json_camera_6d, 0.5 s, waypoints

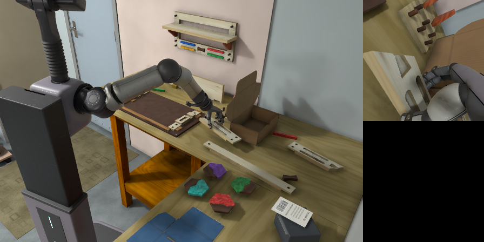R 169 18 1464, 15 95 28, 80 -28 53, 52, tips 13 7 105, 20 72 105, 5 72 105, -9 36 46. Base. Camera 1728, 1 -85 -53
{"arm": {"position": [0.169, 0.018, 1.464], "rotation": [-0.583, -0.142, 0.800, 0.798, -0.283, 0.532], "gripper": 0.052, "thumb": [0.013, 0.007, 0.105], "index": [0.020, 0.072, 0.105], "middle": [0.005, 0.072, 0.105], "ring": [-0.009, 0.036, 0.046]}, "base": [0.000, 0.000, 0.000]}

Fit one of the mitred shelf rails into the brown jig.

{"arm": {"position": [-0.025, -0.057, 1.475], "rotation": [-0.631, -0.175, 0.756, 0.716, -0.508, 0.480], "gripper": 0.037, "thumb": [0.016, 0.041, 0.097], "index": [0.019, 0.054, 0.103], "middle": [0.005, 0.056, 0.102], "ring": [-0.009, 0.036, 0.046]}, "base": [0.000, 0.000, 0.000]}
